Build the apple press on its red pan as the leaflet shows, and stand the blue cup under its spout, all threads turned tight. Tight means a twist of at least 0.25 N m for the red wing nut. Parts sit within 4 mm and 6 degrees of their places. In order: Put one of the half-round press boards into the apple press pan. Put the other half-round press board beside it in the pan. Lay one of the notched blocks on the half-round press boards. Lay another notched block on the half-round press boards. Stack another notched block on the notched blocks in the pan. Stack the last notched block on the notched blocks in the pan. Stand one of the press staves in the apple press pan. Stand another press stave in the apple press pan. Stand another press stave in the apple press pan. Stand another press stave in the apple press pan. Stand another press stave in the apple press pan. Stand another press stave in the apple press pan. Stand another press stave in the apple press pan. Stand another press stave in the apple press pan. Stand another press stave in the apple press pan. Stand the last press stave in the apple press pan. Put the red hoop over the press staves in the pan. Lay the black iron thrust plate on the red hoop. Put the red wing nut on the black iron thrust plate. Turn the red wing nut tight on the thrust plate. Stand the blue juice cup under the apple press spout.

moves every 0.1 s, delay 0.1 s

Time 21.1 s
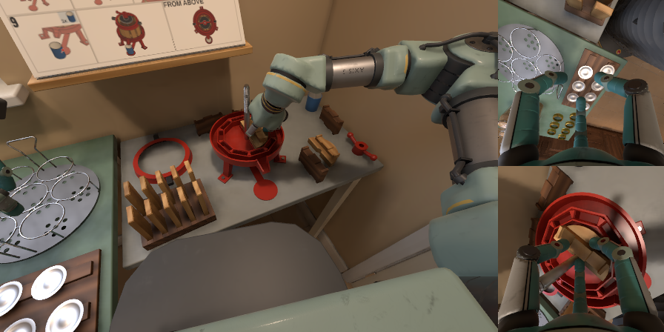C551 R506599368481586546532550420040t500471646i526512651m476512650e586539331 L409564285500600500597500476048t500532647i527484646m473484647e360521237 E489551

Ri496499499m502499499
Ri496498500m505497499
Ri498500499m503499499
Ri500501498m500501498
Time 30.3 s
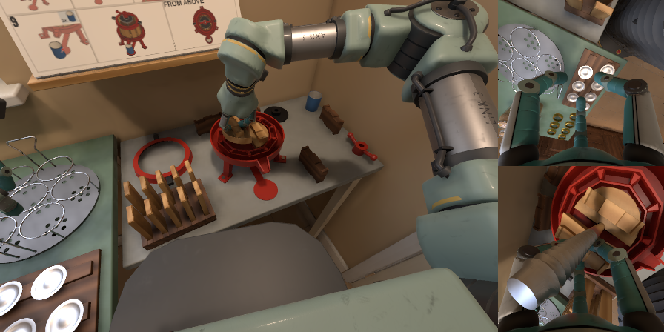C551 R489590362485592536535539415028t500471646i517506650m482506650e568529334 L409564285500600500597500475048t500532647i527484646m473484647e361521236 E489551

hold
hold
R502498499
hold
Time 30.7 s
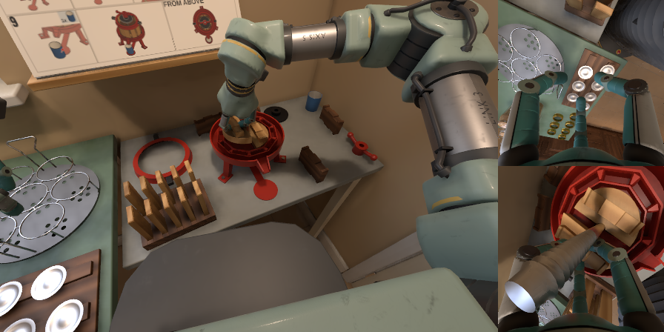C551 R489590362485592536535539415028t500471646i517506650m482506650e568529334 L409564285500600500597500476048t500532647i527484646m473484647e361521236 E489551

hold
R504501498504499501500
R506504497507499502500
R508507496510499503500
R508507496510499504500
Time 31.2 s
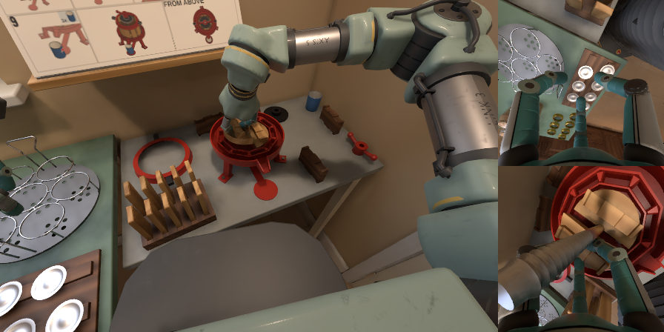C551 R490591362483590541535545418028t500471646i517506650m482506650e570530334 L409564285500600500597500476048t500532647i527484646m473484647e361521236 E489551

R506508496
R504509497504500502500
R502511498
R501511499e498507502
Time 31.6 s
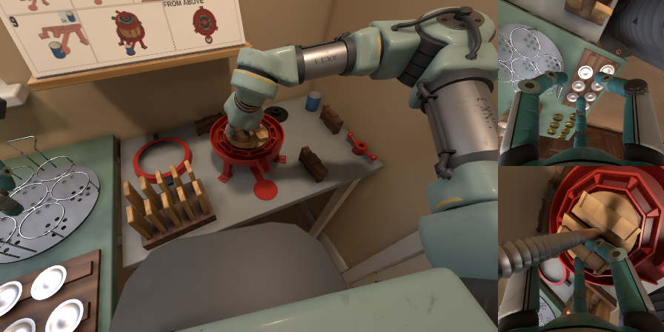C551 R492595361481586547534551421028t500471646i517506650m482506650e573533334 L409564285500600500597500475048t500532647i527484646m473484647e360521237 E489551

R501511499e498507502
R501510499e498504501
R501507499e499504501
hold
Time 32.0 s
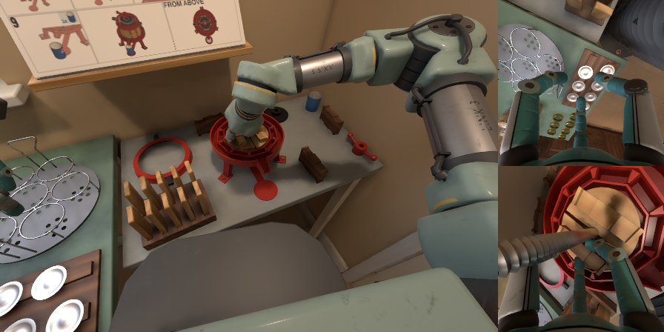C551 R492598361481586547534551421028t500471646i517506650m482506650e572534334 L409564285500600500597500476048t500532647i527484646m473484647e361521236 E489551

hold
R501499499
hold
hold
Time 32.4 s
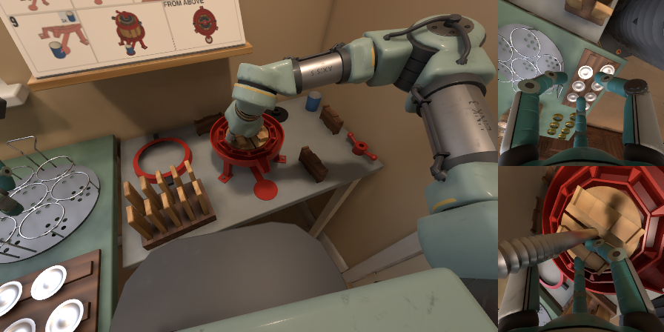C551 R492599361481586547534551421028t500471646i517506650m482506650e572535334 L409564285500600500597500475048t500532647i527484646m473484647e361521236 E489551

hold
Le498508507
Le497514511
Le496518514
Le497518514
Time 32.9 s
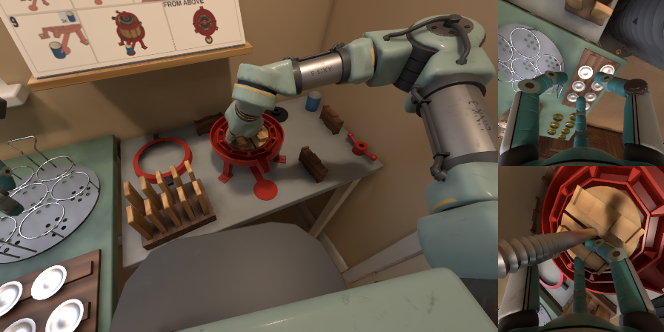C551 R492599361481586547534551421028t500471646i517506650m482506650e572535335 L409564285500600500597500475048t500532647i527484646m473484647e360524239 E489551

Le498516513
Le498516513
Le499515513
Le500514514
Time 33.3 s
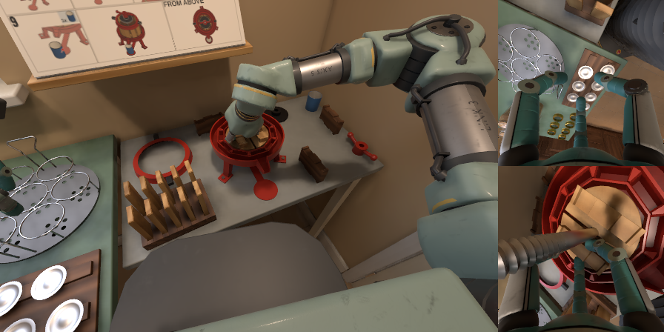C551 R492599361481586547534551421028t500471646i517506650m482506650e572535334 L408564285500600500597500476048t500532647i527484646m473484647e359530242 E489551

Le500514513
hold
hold
hold
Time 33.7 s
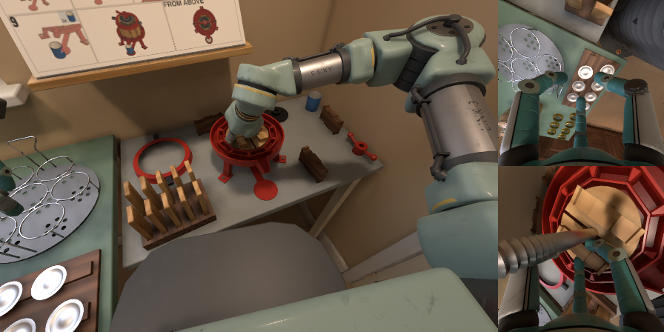C551 R492599361481586547534551421028t500471646i517506650m482506650e572535334 L409564285500600500597500476048t500532647i527484646m473484647e359533245 E489551

hold
Ri507504500m493504500
Ri511506500m489506500
hold
Ri507505499m494505499
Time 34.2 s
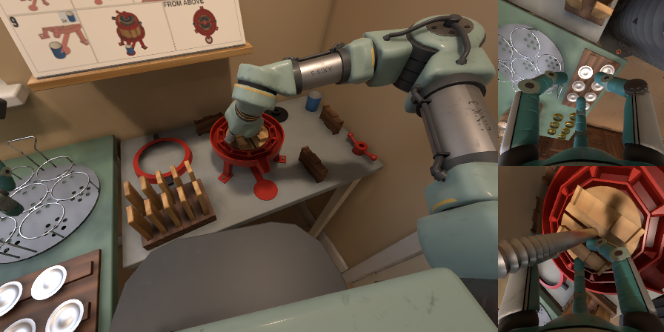C551 R492599361481586547534551421037t500471646i523510650m476510650e572535334 L409564285500600500597500476048t500532647i527484646m473484647e359533245 E489551

Ri501503499m501501499
Ri497500499m504499499
Ri496499499m504499499
Ri497499499m503500499
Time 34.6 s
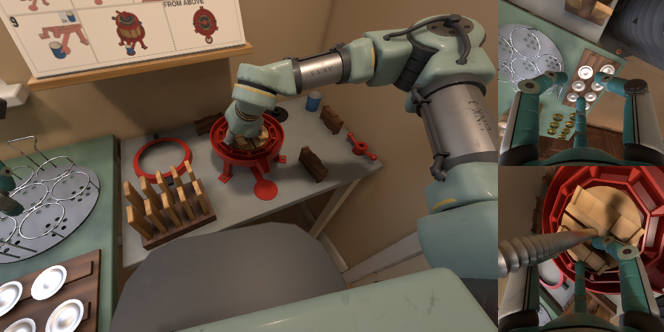C551 R492599361481586547534551421040t500471646i525513649m475512649e572535334 L409564285500600500597500476048t500532647i527484646m473484647e359533245 E489551

Ri498500498m501501498
hold
Ri500501499m500501499
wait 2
R502487493i502502500m498502500 L497500498508510497500
R504475485499499499500 L492501497516521495500
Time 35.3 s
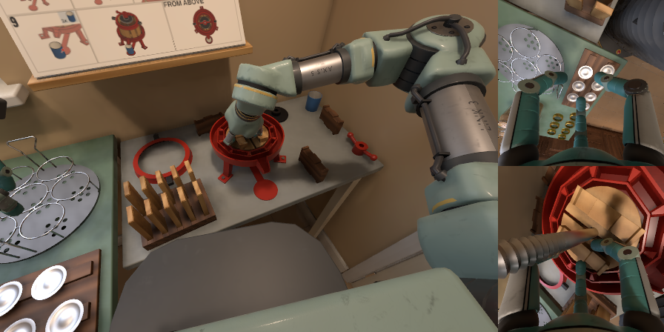C551 R492599361481586547534551421038t500471646i523513647m477513647e572534334 L409564285500600500597500475048t500532647i527484646m473484647e358534245 E489551

R514464472499499497500i502501500 L487501496525530496500
R527461465499498495500 L486501497530533499500
R546469477500497494500 L485499505533532502500
R562479500500497494500 L487496515535531503500
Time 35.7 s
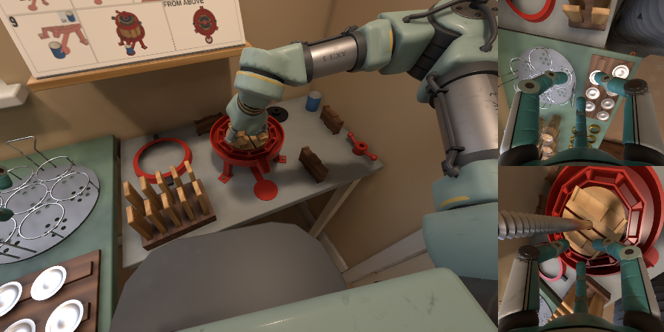C551 R497588353483587546537549421041t500471646i525514647m475514647e578525331 L405565285508596526584508446048t500532647i527484646m473484647e355542225 E489551

R567486526498498495500 L492490532536529504500
R564487544496500497500 L499484546538527505500
R556485556495501499500 L509480560538523505500
R550483562495502500500 L517479568538520505500
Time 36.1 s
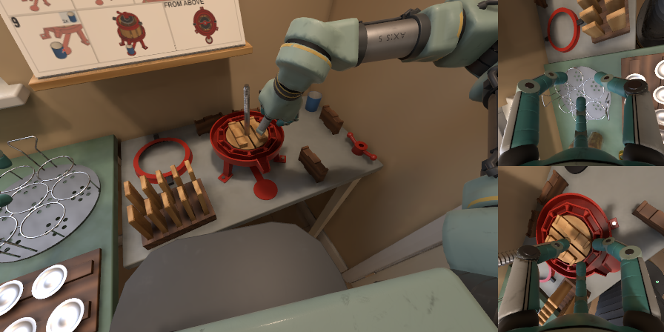C551 R517583361486589544541545421041t500471646i525514647m475515647e596526323 L402561297518579559562538431048t500532647i527484646m473484647e355547212 E489551

R546481566495502501500 L527484572536517505500
R544482567495502501500 L535490572534515506500
R543486568495502501500 L543502569530513507500
R542492567495502501500 L549513565525511507500
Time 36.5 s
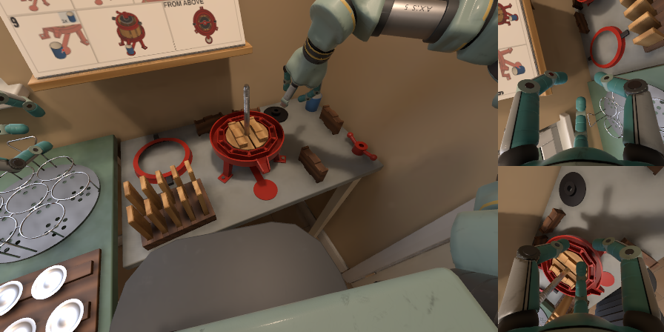C551 R532578383486592538539540417041t500471646i525514647m475515647e599527322 L410556322527552581545568442048t500532647i527484646m473484647e354547223 E489551

R537500559496502501500 L553528556517508507500e505510572
R529506548 L554541548508505505500
R518506530 L553552538496500503500
R509503514 L551558532487496501500
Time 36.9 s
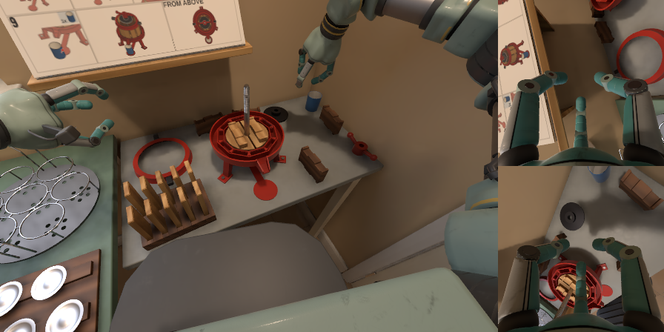C551 R544578402486593533537536414041t500471646i525514647m475515647e593529325 L427565340531540586534580451048t500532647i527484646m473484647e357552246 E489551

R504499503501500500500 L548560531479492500500
R501498499 L545560534476490500500
L542557542476487501500
L539553550478486504500
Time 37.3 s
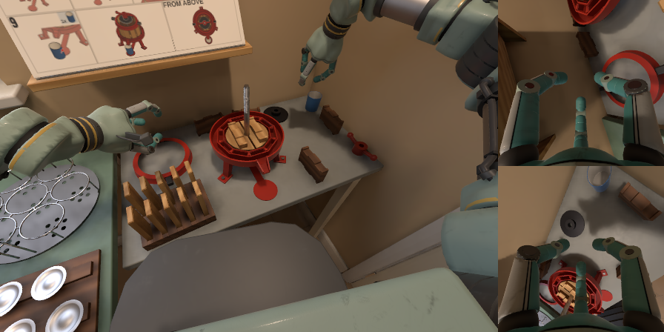C551 R545579404486593534537537415041t500471646i525514647m475515647e593529326 L442586352525558577539567437048t500532647i527484646m473484647e369556274 E489551

L536546558482487507500
L532540563486488510500
L528533565491491510500
L524527564496492509500
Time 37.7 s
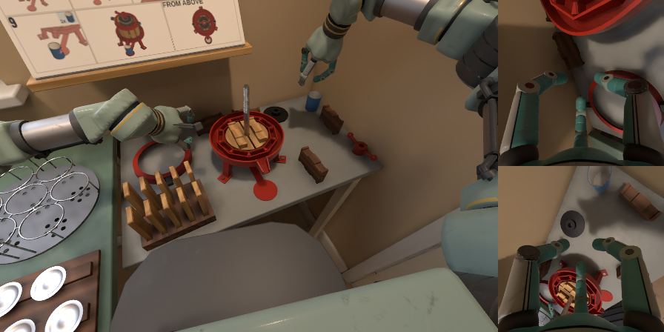C551 R545579404486593534537537415041t500471646i525514647m475515647e593529325 L453603371509575566544556430048t500532647i527484646m473484647e391557298 E489551

L519520557499495505500
L515516550500496500500
L511512542499497494500
L509511538497498489500
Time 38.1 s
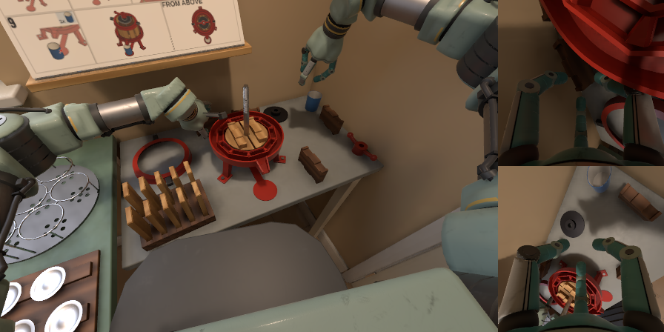C551 R545579404486593534537537415041t500471646i525514647m475515647e592529325 L459611390501577564545556431048t500532647i527484646m473484647e407560307 E489551

L506508532496498486500
L504506527495499485500
L503504516496499489500
hold
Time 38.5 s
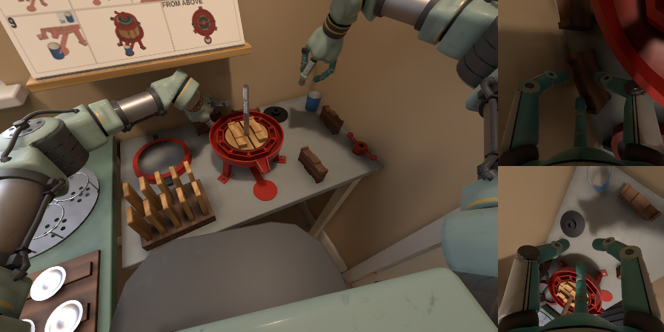C551 R545579404486593534537537415041t500471646i525514647m475515647e592529325 L462614401511580559554545429048t500532647i527484646m473484647e414565310 E489551

L500499501
L499498499500500499500
hold
hold
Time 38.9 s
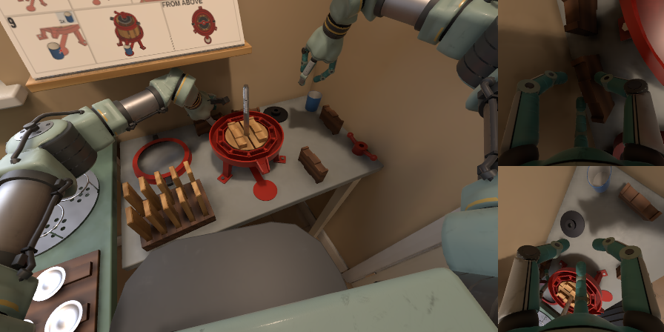C551 R545579404486593534537537415041t500471646i525514647m475515647e592529325 L463614402514580558556542429048t500532647i527484646m472484647e414565310 E489551

hold
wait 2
R497498498 L497498498
hold
hold
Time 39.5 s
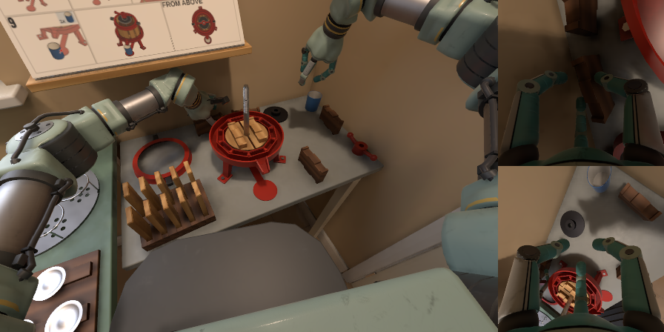C551 R545579404486593534537537414041t500471646i525514647m475515647e592529325 L462615402514580558556542429048t500532647i527484646m472484647e414565309 E489551

hold
hold
L499502499494501498500
L500507499488502496500
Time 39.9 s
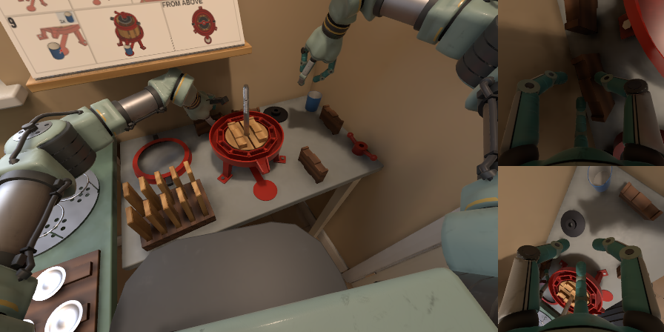C551 R545579404486593534537537415041t500471646i525514647m475515647e592529325 L462615402514581557556541428048t500532647i527484646m472484647e414565310 E489551

L500510500484503494500
L501511499484503493500
L500507499489502495500
L500503498494501497500
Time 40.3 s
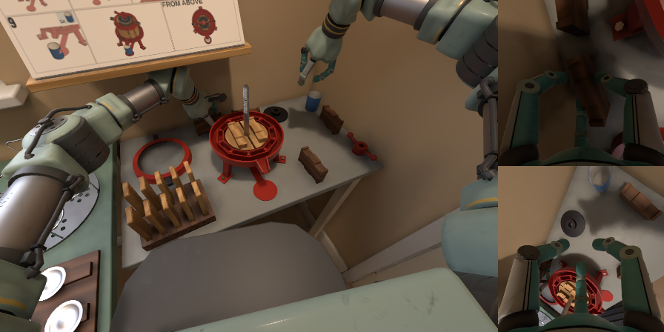C552 R545579404486593534537537415041t500471646i525514647m475515647e592529325 L462619402522588542556524421048t500532647i527484646m472484647e422564312 E489551

hold
hold
R499498498
L499499498
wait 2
L499499497
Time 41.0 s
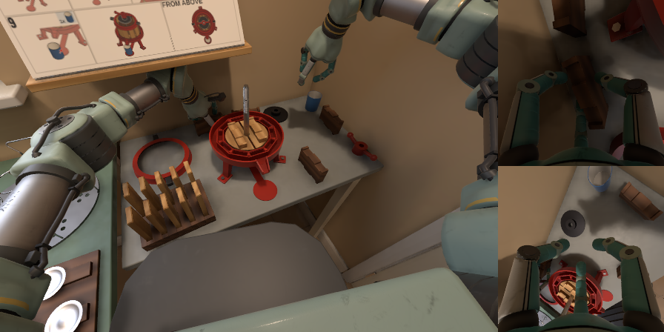C551 R544579404486593534537537415041t500471646i525514647m475515647e592529325 L462619402522589540556522420048t500532647i527484646m472484647e423564312 E489551

hold
L499499497
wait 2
Lt500491500i493504500m507504500
Lt500488500i490506500m510506500
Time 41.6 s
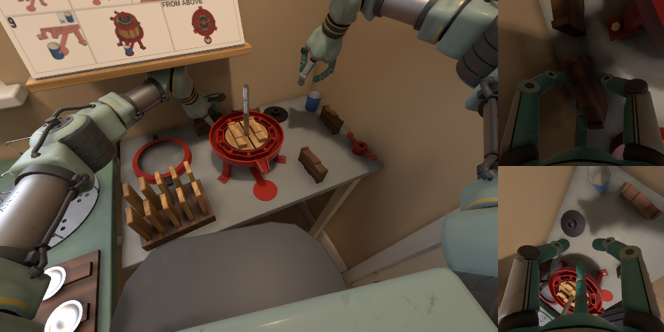C551 R544579404486593534537537415041t500471646i525514647m475515647e592529325 L462619402522589540556522420048t500532647i527484646m473484647e422564312 E489551

Lt500488500i490506500m510506500
Lt500495498i493505497m507504497
Lt500483491i480513487m521513487
Lt500472482i469520475m531520475
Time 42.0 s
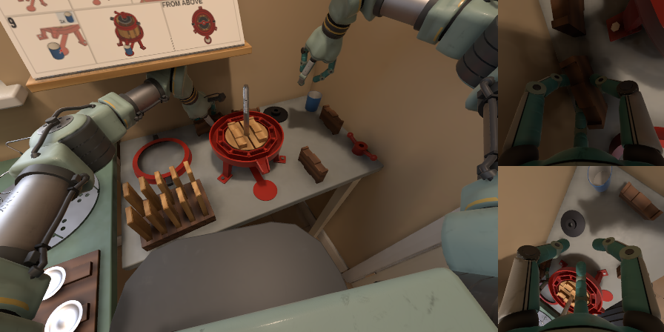C551 R544579404486593534537537415041t500471646i525514647m475515647e592529325 L462619402522589540556522420030t500524647i518487646m482488646e422564312 E489551

L499497497503500502500t500470481i473519478
L499495494509499505500t500468480i484518486m516519485
L498492487516498511500t500468480i488519488m513520487
L496490478520498519500t500469480i488520488m513521486
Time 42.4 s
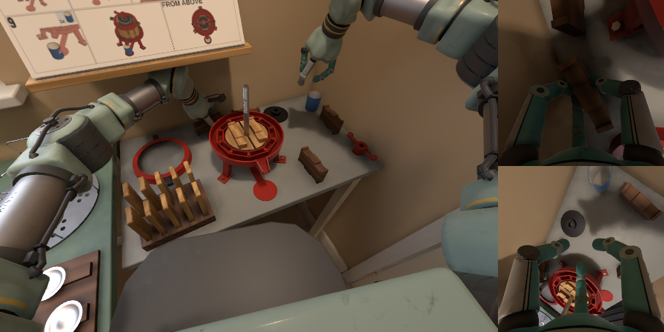C552 R544579404486593534537537415041t500471646i525514647m475515647e592529325 L462619401519587545556528422016t500523645i505489639m494489640e417564311 E489551

L493486469518499523500t500470481i489521488
L490483460511499523500m512522486
L487479453503500518500
L485477445497500512500i491522489m511522487e475473490
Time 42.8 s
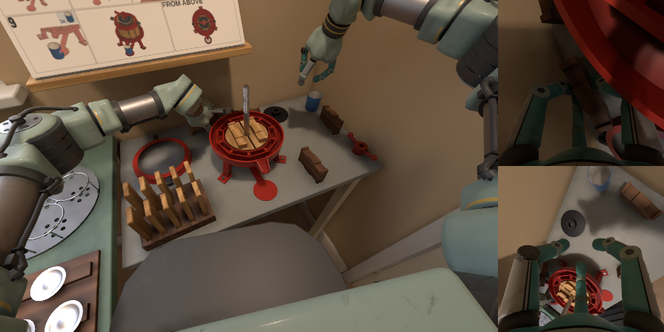C551 R545579404486593534537537415041t500471646i525514647m475515647e592529325 L459615392498579561546555430016t500523645i505489640m494490640e408557308 E489551

Re495501503 L483474438493500505500e468473485
L482471431491499498500i492522489m510523487
L482465428490498493500
L483461426490496488500t500468480i494522490m509523488
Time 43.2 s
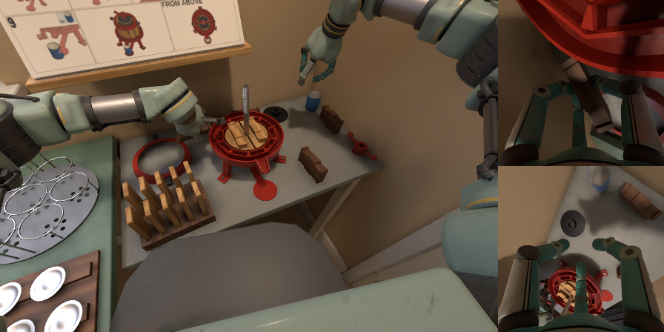C551 R544579404486593534537537414041t500471646i525514647m475515647e592529325 L454606372493583556544553427015t500524645i505490640m494490640e396548301 E489551

L484456428491493486500
L485452430492490484500i495522490m507523488
L487447433494489484500
L489443436495488485500t500467479i496523490m506524488
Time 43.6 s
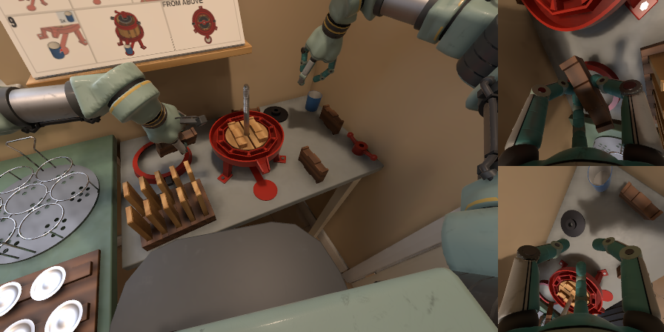C551 R545578404486593534537537415041t500471646i525514647m475515647e592529325 L449592348503588548557538427015t500524645i505491640m494491641e382540290 E489551

L492440438496488487500i497523491m505524489
L496438440496489489500
L501437441497491492500i499523492m504524490
L507437442497494494500e499465484
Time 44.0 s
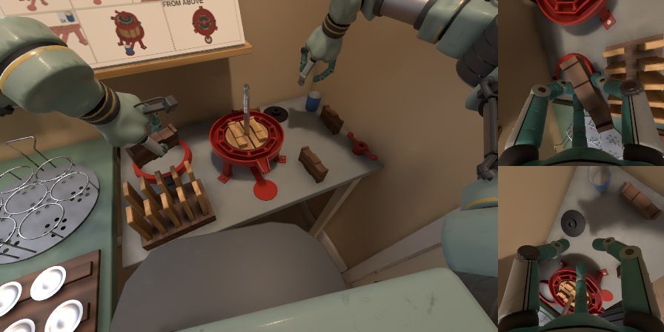C551 R545578404486593534537537415041t500471646i525514647m475515647e592529325 L447573328510588546571527435015t500525645i506491640m494491641e375530279 E489551

L515437444498497496500
L524439447498501497500
L537452455499507499500
L553479468498514500500
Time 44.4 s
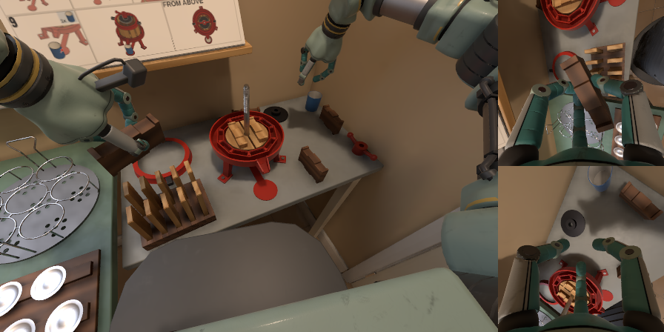C551 R545578404486593534537537415041t500471646i525514647m475515647e592529326 L454552309513588546573523436015t500525645i506492640m494492641e379517277 E489551

L565506485498519500500t500466478i499523492m503524490
L571526504499520500500
L567535521499519499500
L560540534500516499500
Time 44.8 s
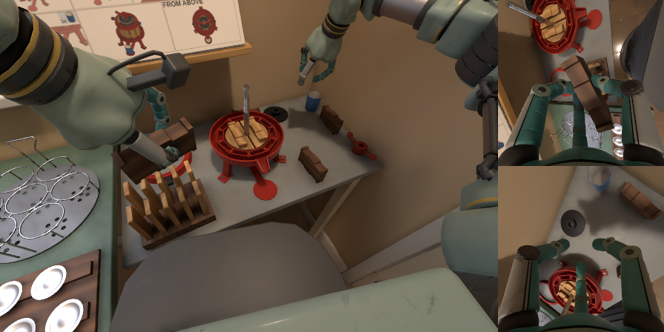C551 R544579404486593534537537415041t500471646i525514647m475515647e592529326 L473555306520589541560522423015t500525645i506492640m494492641e395516293 E489551

L552541544500512499500
L544541552501509499500
L537538560501506500500e528537527
L530535568501504500500e525538523
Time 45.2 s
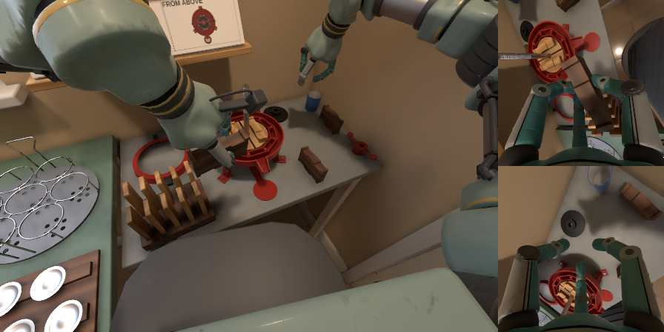C551 R544578404486593534537537415041t500471646i525514647m475515647e592529325 L490569321526589538549522416015t500525645i506492641m494492641e407526304 E489551

L524532573
L518529576501501499500t500465477i500523492m502523490
L514526572501501499500
L510521563
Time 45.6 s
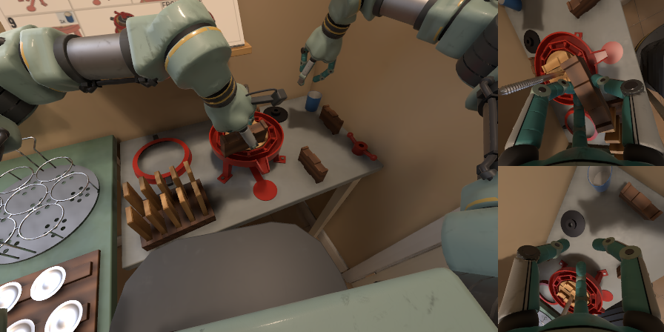C551 R544579404486593534537537415041t500471646i525514647m475515647e592529325 L499581345527589537547522414015t500525645i506492641m494492641e416537310 E489551

L507516547
L503508528
hold
hold
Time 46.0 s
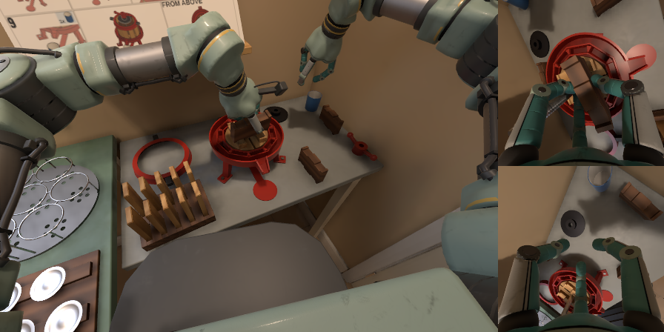C552 R544579404486593534537537415041t500471646i525514647m475515647e592529325 L502586360527589537546522414015t500525645i506492641m494492641e420540312 E489551

hold
hold
hold
hold
L500497499
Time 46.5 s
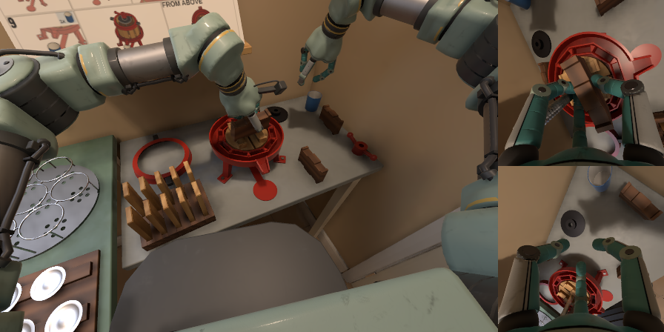C551 R544579404486593534537537415041t500471646i525514647m475515647e592529325 L501586360527589538546522414015t500525645i506492641m494492641e420540312 E489551

hold
L500497499
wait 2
L500501499499502500500
L500503499497505500500
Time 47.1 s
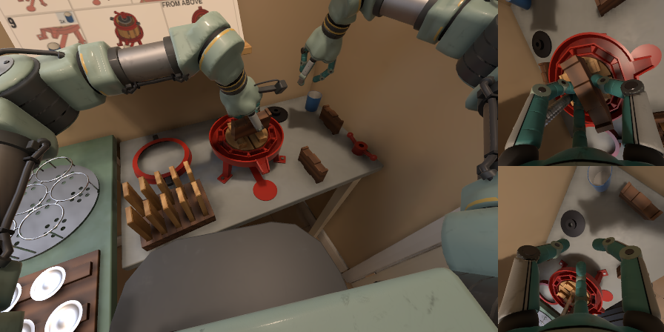C551 R544579404486593534537537415041t500471646i525514647m475515647e592529325 L502586361528589537546522414015t500525645i506492641m494492641e421540312 E489551

L501505499496508500500
L501505499495508500500
L501505499497506500500
L500505499
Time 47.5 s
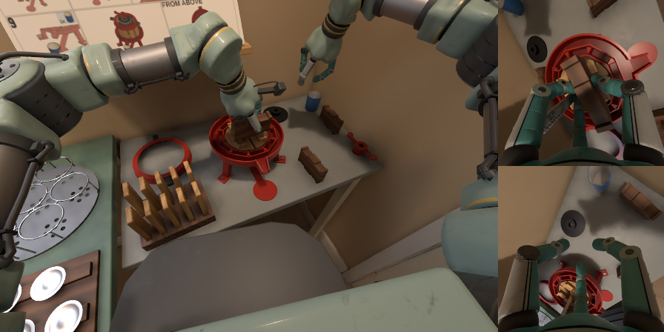C551 R544579404486593534537537415041t500471646i525514647m475515647e592529325 L502588361530590530539518409015t500525645i506492641m494492641e421542312 E489551

L499506499
L498507499
L498508498
L499508498
